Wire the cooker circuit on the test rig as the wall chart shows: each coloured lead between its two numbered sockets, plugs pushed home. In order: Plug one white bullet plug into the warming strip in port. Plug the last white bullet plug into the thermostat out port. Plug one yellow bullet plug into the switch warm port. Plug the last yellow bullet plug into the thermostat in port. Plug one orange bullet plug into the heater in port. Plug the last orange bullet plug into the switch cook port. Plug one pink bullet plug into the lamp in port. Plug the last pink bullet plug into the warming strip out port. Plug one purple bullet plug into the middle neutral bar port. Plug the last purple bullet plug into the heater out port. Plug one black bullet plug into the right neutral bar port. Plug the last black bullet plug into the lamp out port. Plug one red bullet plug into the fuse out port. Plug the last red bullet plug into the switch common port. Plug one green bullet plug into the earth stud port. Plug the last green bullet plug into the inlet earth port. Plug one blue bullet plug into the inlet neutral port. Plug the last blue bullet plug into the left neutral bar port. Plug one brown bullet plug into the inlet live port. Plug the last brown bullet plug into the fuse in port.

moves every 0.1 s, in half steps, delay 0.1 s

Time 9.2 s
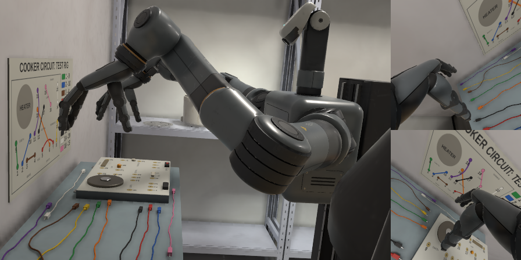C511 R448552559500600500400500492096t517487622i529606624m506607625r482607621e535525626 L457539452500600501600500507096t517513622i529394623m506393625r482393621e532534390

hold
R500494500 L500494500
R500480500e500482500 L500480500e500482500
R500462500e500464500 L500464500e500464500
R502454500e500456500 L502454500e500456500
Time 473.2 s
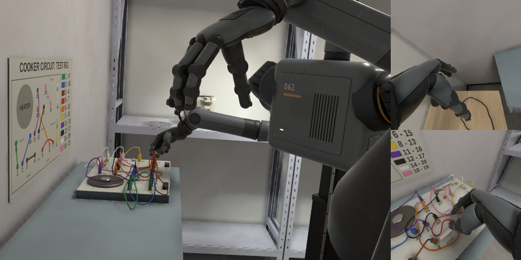C511 R473595624461578451436516576007t517530624i525563624m506544575r487541567e592560593 L510517395499600501584500554096t517513622i529394623m506393625r482393621e606512376

R498500500500470500500
R498500500502484502500
R500500500500492500500
R500500500500496500500
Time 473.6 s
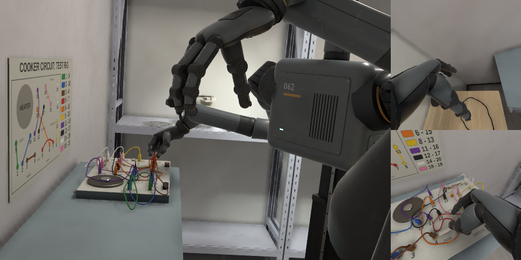C511 R473595624471578444423515562007t517530624i525563624m506544575r487541567e587559596 L510517395500600501584500554096t517513622i529394623m506393625r482393621e606512376

hold
hold
hold
R499480492500490500500
R497462484500478500500
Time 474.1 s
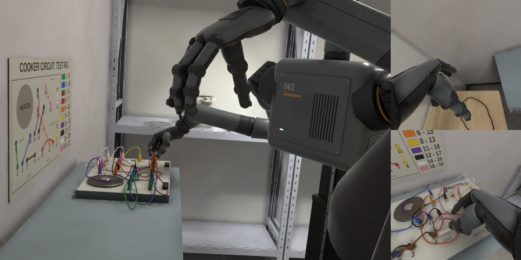C511 R473595624472578444422515561007t517530624i525563624m506544575r487541567e587559596 L510517395500600501584500554096t517513622i529394623m506393625r482393621e606512376

R494466473502460500500
R492480467504444498500
R491494463504436498500
R490506465502436500500
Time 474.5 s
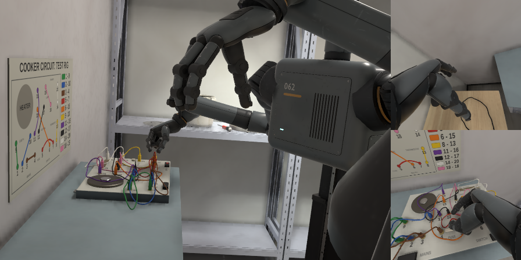C511 R473589619488579440408515537007t517530624i525563624m506544575r487541567e582555602 L510517395499600501584500554096t517513622i529394623m506393625r482393621e606512376

R490514465502438500500
R490520465502438500500
R492530467502438500500
R494538471502442502500
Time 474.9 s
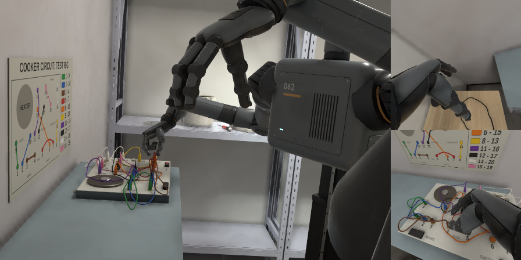C511 R472591612513580442401514497007t517530624i525563624m506544575r487541567e569553607 L510517395499600501584500554096t517513622i529394623m506393625r482393621e606512376

R495542480502458502500
R497540488502476500500
R500526494502490500500
R502510498
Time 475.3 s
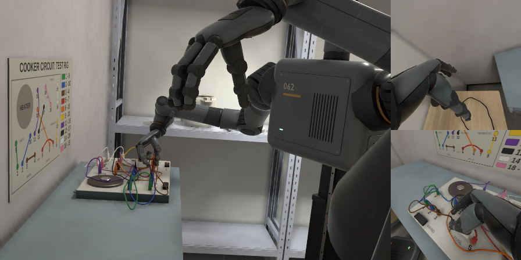C511 R471601606533581451409513460007t517530624i525563624m506544575r487541567e558554608 L510517395500600501584500554096t517513622i529394623m506393625r482393621e606512376

hold
R500500500500500500500
hold
hold
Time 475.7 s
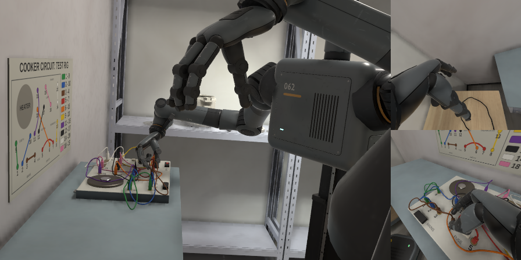C511 R472602606534581452410513459007t517530624i525563624m506544575r487541567e558554607 L510517395499600501584500554096t517513622i529394623m506393625r482393621e606512376

R500506500
R500512500
R500514500
R500514500
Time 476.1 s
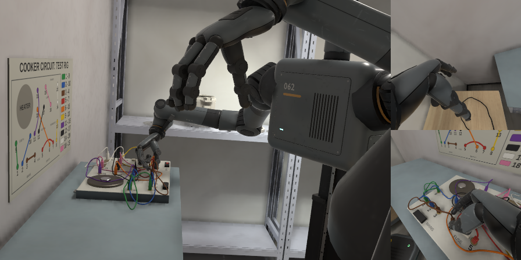C511 R471603606534581452410513459007t517530624i525563624m506544575r487541567e557554607 L510517395500600501584500554096t517513622i529394623m506393625r482393621e606512376

R502510500
R502506502
hold
R500502500
